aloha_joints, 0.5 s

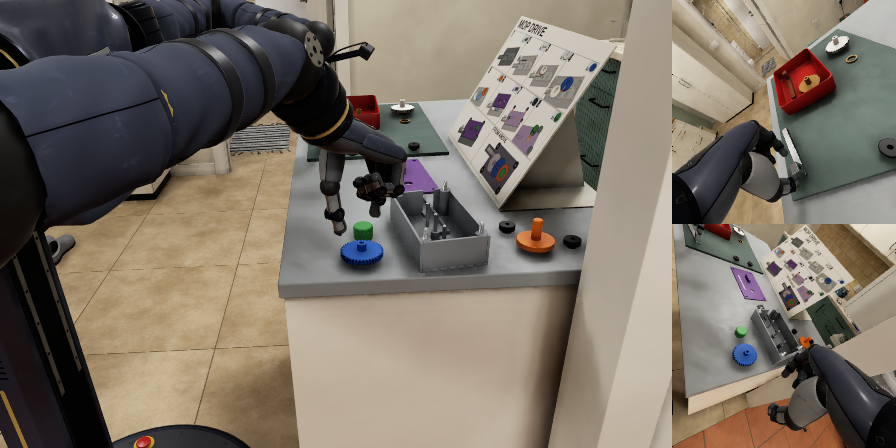R joints 99 54 -95 127 77 -56 32, 452 -107 1006, 0 0 -100, 69 72 0, 27, tips 15 17 124, 15 75 125, 6 43 74, -10 41 66, -21 39 59. L joints 102 83 -109 126 65 -114 143, 357 461 945, 0 0 -100, 23 -97 0, 18, tips 15 -23 125, 15 -70 126, 6 -43 74, -10 -40 66, -21 -39 60. Torso joints 674. Base. Camera 470 -685 1286, -7 89 -45, 100 6 -4
[1.775, 1.453, -1.908, 2.204, 1.135, -1.983, 2.496, 0.19, 0.015, -0.023, 0.125, 0.015, -0.070, 0.126, 0.006, -0.043, 0.074, -0.010, -0.040, 0.066, -0.021, -0.039, 0.060, 1.734, 0.948, -1.662, 2.214, 1.344, -0.978, 0.559, 0.28, 0.015, 0.017, 0.124, 0.015, 0.075, 0.125, 0.006, 0.043, 0.074, -0.010, 0.041, 0.066, -0.021, 0.039, 0.059, 0.674, 0.000, 0.000, 0.000]

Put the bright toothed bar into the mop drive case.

[1.727, 1.429, -1.929, 2.191, 1.112, -1.937, 2.534, 0.00, 0.015, -0.036, 0.125, 0.016, -0.058, 0.126, 0.006, -0.043, 0.074, -0.010, -0.040, 0.066, -0.021, -0.039, 0.060, 1.734, 0.948, -1.662, 2.214, 1.344, -0.978, 0.559, 0.28, 0.015, 0.018, 0.124, 0.015, 0.075, 0.125, 0.006, 0.043, 0.073, -0.010, 0.041, 0.066, -0.021, 0.038, 0.059, 0.674, 0.000, 0.000, 0.000]
